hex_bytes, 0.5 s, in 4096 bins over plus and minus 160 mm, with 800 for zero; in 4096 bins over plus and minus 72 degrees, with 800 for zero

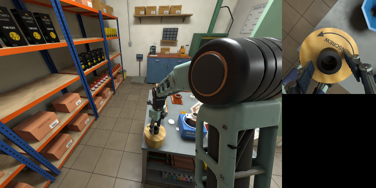R 98 542 409, 1 100 -1, 65 0 76, 73. Base. Head 12 33. Camera 1467, 0 55 84, 100 0 0

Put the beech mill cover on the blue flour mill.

803800872800800800C30800800800800800
